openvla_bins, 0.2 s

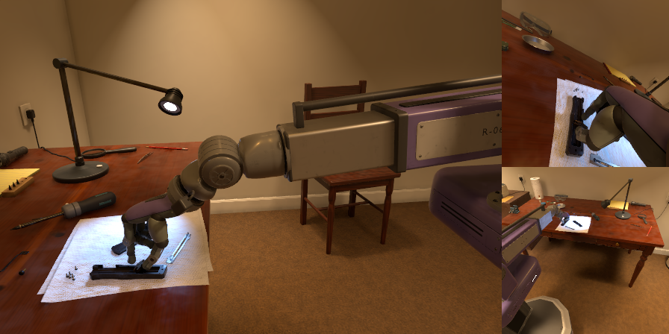R -192 161 618, -17 96 23, -94 -23 24, 1, tips 15 34 122, 16 64 122, 6 36 86, -8 31 79, -18 32 70. Camera 1147, -2 -94 -34

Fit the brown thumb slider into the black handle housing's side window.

128 131 129 129 127 129 2 129 128 128 128 127 128 129 128 128 128 128 128 128 128 128
